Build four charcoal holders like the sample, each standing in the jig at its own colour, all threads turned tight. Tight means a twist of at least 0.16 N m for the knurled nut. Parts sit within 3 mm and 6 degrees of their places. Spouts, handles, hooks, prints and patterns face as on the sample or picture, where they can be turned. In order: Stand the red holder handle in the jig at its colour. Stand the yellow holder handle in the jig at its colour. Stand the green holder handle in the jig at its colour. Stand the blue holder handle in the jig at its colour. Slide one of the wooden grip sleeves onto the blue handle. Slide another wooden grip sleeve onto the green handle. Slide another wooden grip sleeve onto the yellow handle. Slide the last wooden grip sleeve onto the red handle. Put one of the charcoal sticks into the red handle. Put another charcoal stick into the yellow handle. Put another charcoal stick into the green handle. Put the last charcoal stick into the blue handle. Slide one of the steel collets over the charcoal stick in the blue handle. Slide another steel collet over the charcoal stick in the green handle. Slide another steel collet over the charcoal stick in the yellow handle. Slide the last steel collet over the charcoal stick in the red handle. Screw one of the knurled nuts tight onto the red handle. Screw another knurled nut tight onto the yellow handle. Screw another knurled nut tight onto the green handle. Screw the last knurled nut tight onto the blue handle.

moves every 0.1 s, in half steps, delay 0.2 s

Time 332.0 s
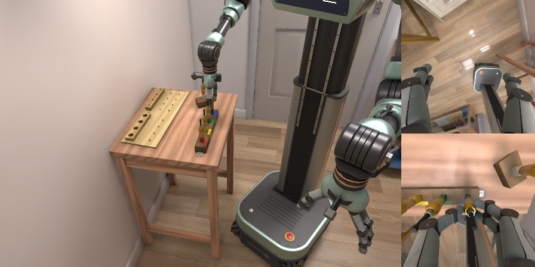C541 R498690521501600504515496599016t500484645i512518646m488515646e535598581 L563654341500600500427500568126t500575645i512426647m488426647e614613400

R503498503499394501500t500498500i500499500
R501498504499386501500t500498500i500499500m500501500
R503498506500384500500t500498500m500501500
R501498504500386500500m500501500
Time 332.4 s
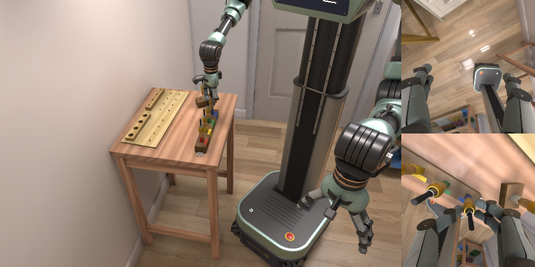C541 R498689521499600504464496593021t500481645i512521646m488519646e536597582 L563654341500600500427500568126t500575645i512426647m488426647e614613400

R500498503500384500500t500499500m500501500
R500498503500384500500
R500500503500384500500i500501500
R501500501500386500500
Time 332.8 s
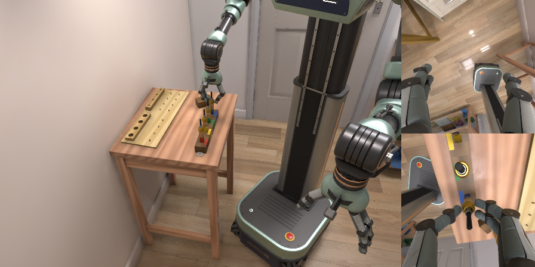C541 R498689522497600501406496533023t500479645i512520646m488519646e535595584 L563654341500600500427500568126t500575645i512426647m488426647e614613400

R501498501500386500500
R500498503500384500500
R499498501500386500500
R499500501500386500500
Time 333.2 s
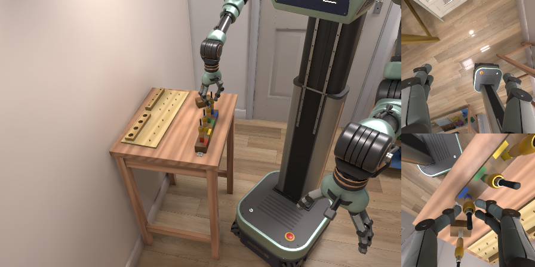C541 R498689522497600498420497440024t500479645i512521646m488520646e534593585 L563654341500600500427500568126t500575645i512426647m488426647e614613400

R500500500500386500500
R500498500500388500500
R500498500500390500500
R500498500500390500500
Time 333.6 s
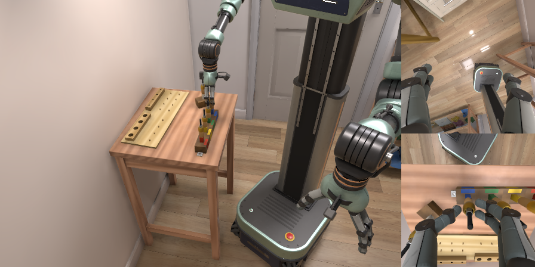C541 R498689522500600497494497400024t500479645i512521646m488520646e531592586 L563654341500600500427500568126t500575645i512426647m488426647e614613400

R501498499500390500500
R501498499499392501500
R501498499500392500500
R501498499500390500500
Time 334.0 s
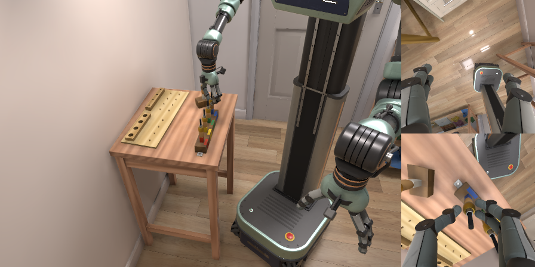C541 R498689522502600498569497428024t500479645i512521646m488520646e530593585 L563654341500600500427500568126t500575645i512426647m488426647e614613400

R503500497500388500500
R503500500500384500500
R503498500500384500500
R503498500500396500500
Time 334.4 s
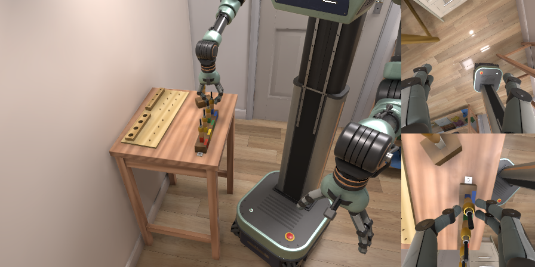C541 R498689522504600500600496501024t500479645i512521646m488520646e531595583 L563654341500600500427500568126t500575645i512426647m488426647e614613400

R503498500499412501500
R503498500500444500500
R503498500500476500500
R501500501
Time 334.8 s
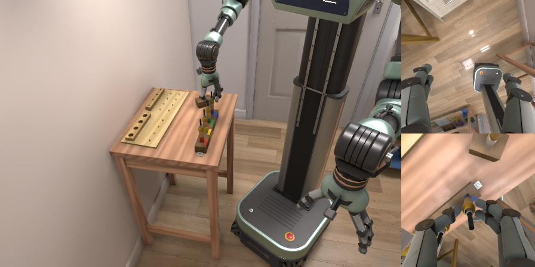C541 R498689521503600502571496570024t500479645i512521646m488520646e532597582 L563654341500600500427500568126t500575645i512426647m488426647e614613400

hold
Rt500501500i500499500m500499500
R501498501500506500500t500504500i500496500m500496500
R501500499500512500500
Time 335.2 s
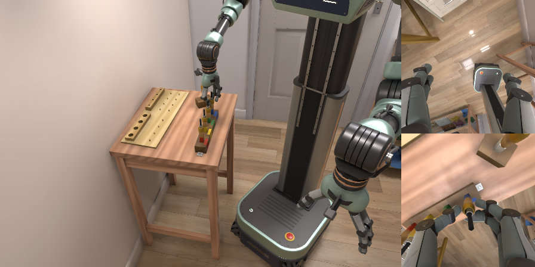C541 R498689521502600503563496577024t500479645i512521646m488520646e533597582 L563654341500600500427500568126t500575645i512426647m488426647e614613400

R501500499500520500500t500504500i500496500m500496500
R500500500500530500500t500504500i500496500m500496500
R500498503500548500500t500499500i500501500m500496500
R500498503500566500500m500495500
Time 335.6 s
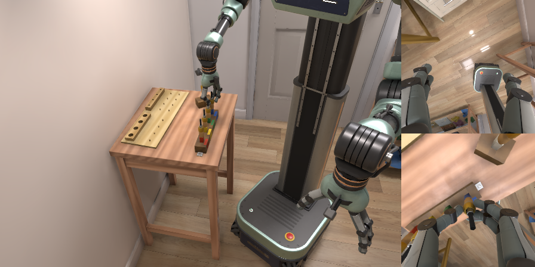C541 R498690521503600503570496572017t500483645i512517646m488516646e533597582 L563654341500600500427500568126t500575645i512426647m488426647e614613400

R500500503500586500500t500503499i500498499m500499499
R500500503500604500500t500516494i500488496m500491496
R500498503500612500500t500525489i500481493m500483492
R501498504500616500500t500525487i500480492m500481491
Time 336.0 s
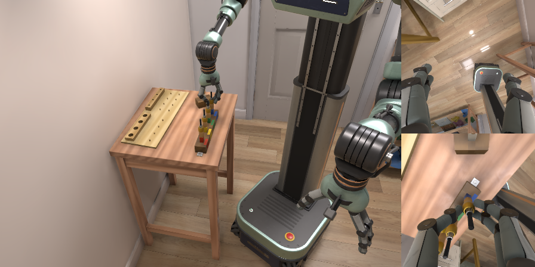C541 R498690521504600501595496532016t500482645i512517646m488513647e531596583 L563654341500600500427500568126t500575645i512426647m488426647e614613400

R501498504500614500500t500526485i500477490m500479490
R501498504500614500500t500527484i500476489m500478489
R503498503500614500500
R503498503500614500500
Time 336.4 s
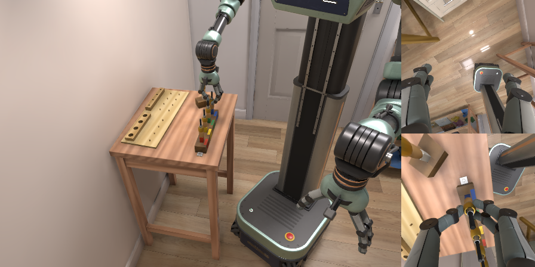C541 R497690522503600498587496450011t500486644i512516646m488512646e530594584 L563654341500600500427500568126t500575645i512426647m488426647e614613400

R504498501500614500500
R506498503500614500500
R504498501500616500500
R504498501500614500500
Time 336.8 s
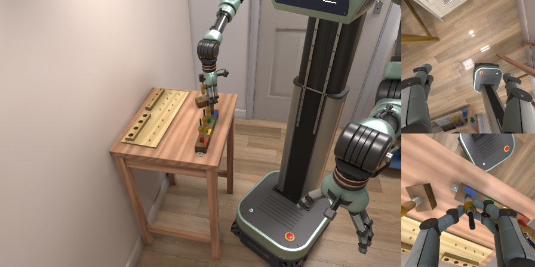C541 R498690522501600496520496402011t500486644i512516646m488512646e530593585 L563654341500600500427500568126t500575645i512426647m488426647e614613400

R504498501500612500500
R504498501500614500500
R506498500500616500500
R504498499500614500500
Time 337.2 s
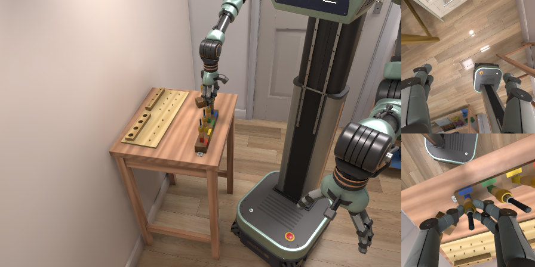C541 R498690522498600497439496421011t500486644i512516646m488512646e533593585 L563654341500600500427500568126t500575645i512426647m488426647e614613400

R503498497500612500500
R503498497500614500500
R501500499500614500500
R501500499500614500500
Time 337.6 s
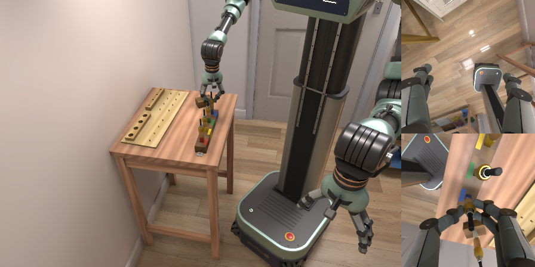C541 R499690522496600500400496495011t500486644i512516646m488512646e536595584 L563654341500600500427500568126t500575645i512426647m488426647e614613400

R501498499500616500500
R501498499500612500500
R501498499499614499500
R500498500499614499500
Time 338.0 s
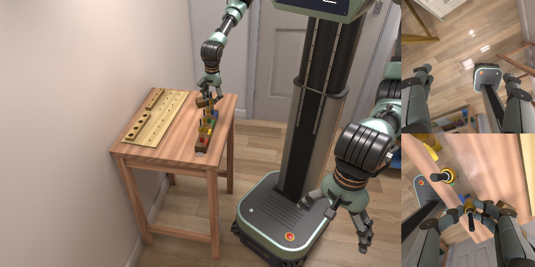C541 R499690522497600503430496572011t500486644i512516646m488512646e537597582 L563654341500600500427500568126t500575645i512426647m488426647e614613400

R500498500500604500500
R500498500500586500500
R500498500500554500500
R500498500500522500500
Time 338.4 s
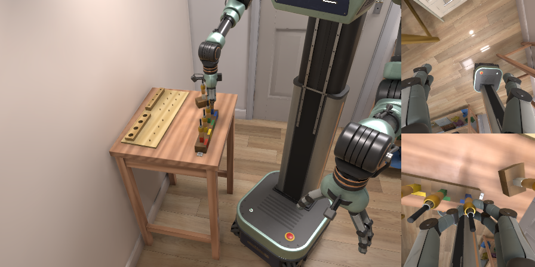C541 R498690521500600504505496600010t500486644i512516646m488512646e535598581 L563654341500600500427500568126t500575645i512426647m488426647e614613400

hold
hold
R501498501499496501500t500518492i500483494m500486494
R501498501499490501500t500504499i500496499m500496499
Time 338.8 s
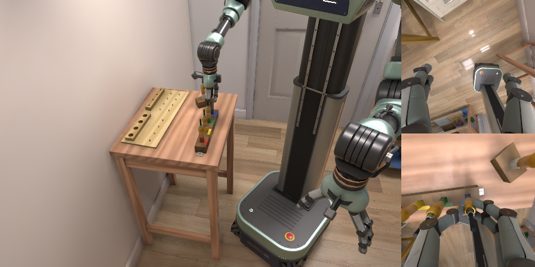C541 R498690521502600504530496595010t500486644i512516646m488512646e534598581 L563654341500600500427500568126t500575645i512426647m488426647e614613400

R503498500500482500500t500499500i500501500m500501500
R503498500500472500500t500498500i500502500m500502500
R501498501500452500500t500498499i500503500m500503500
R503498503500434500500t500498499
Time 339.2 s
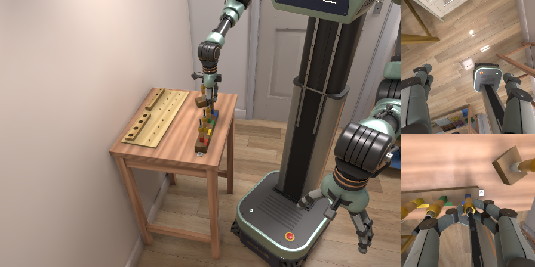C541 R498690521501600504522496597014t500484645i512517646m488513646e535598581 L563654341500600500427500568126t500575645i512426647m488426647e614613400

R503498503500412500500m500503500
R504498504500394500500i500499500m500502500
R503498506500384500500m500501500
R501500504500384500500t500499501i500499500m500502500
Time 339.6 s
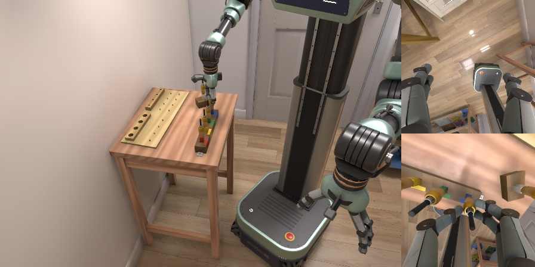C541 R498690521499600504475496597019t500482644i512520646m488516646e536598581 L563654341500600500427500568126t500575645i512426647m488426647e614613400

R500500503499384501500t500498501i500501500m500503500
R501498504500386500500t500498501
R501498504500386500500
R500498503500384500500t500499500
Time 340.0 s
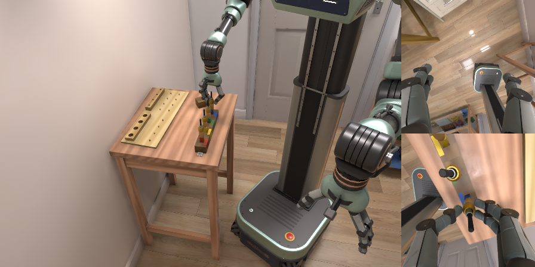C541 R498690522497600502410496543021t500481645i512519646m488518646e536596583 L563654341500600500427500568126t500575645i512426647m488426647e614613400

R500498503500384500500t500499500
R500498500500382500500
R500500500500384500500
R499500501500386500500
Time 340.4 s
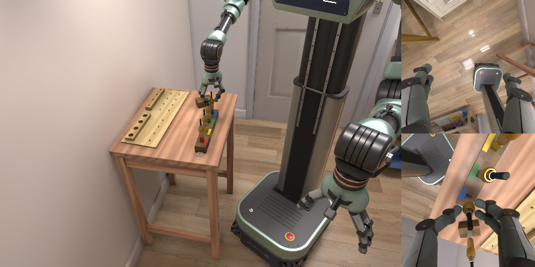C541 R498690522497600499408497460024t500479645i512520646m488520646e534594585 L563654341500600500427500568126t500575645i512426647m488426647e614613400

R499498501500386500500
R500498500500388500500
R500498500500392500500
R500498500500390500500
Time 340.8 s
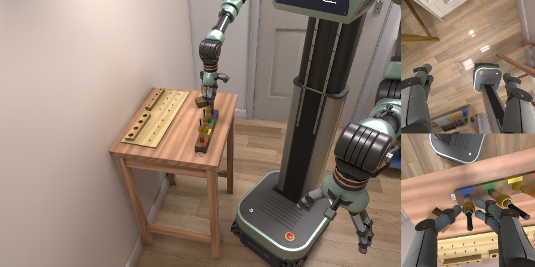C541 R498690522499600497471497404024t500479645i512520646m488520646e532593585 L563654341500600500427500568126t500575645i512426647m488426647e614613400

R500498500500388500500
R500500500500388500500
R501500499500390500500
R504498499500388500500
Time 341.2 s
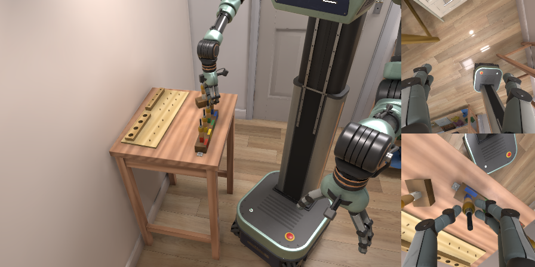C541 R498690522502600497550497414024t500479645i512520646m488520646e530593585 L563654341500600500427500568126t500575645i512426647m488426647e614613400

R503498500500390500500
R501498499500390500500
R501498499500388500500
R503498500500388500500
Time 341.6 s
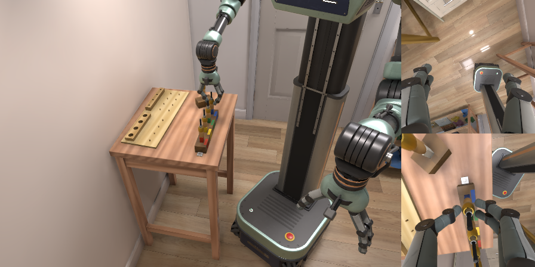C541 R498690522503600499597497478024t500479645i512520646m488520646e530595584 L563654341500600500427500568126t500575645i512426647m488426647e614613400

R504500501500392500500
R503500500500410500500
R503498500500436500500
hold
